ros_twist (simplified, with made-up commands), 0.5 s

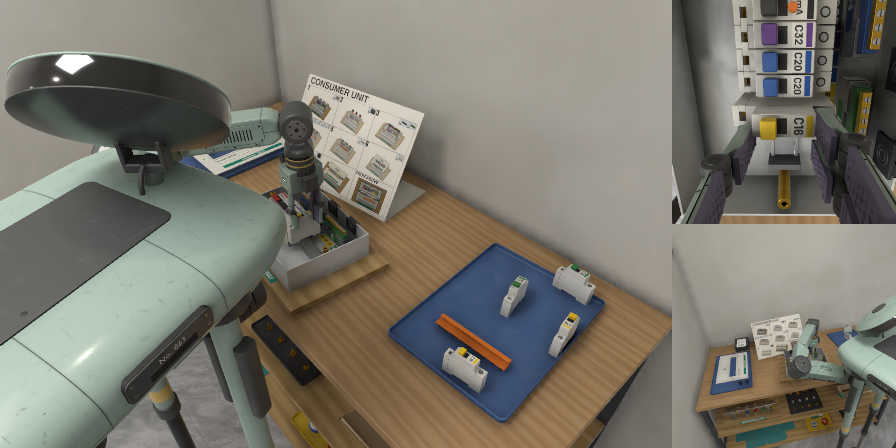R 539 39 124, 0 0 -100, 89 -45 0, 44. Base. Camera -183 -508 829, 65 42 -63, 51 -86 -4

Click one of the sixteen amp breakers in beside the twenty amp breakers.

twist: {linear: {x: 0.004, y: 0.007, z: -0.052}, angular: {x: 0.00, y: 0.00, z: 0.00}}
gripper: {position: 0.035}
cmd_vel: {linear: {x: 0.000, y: 0.000}, angular: {z: 0.000}}
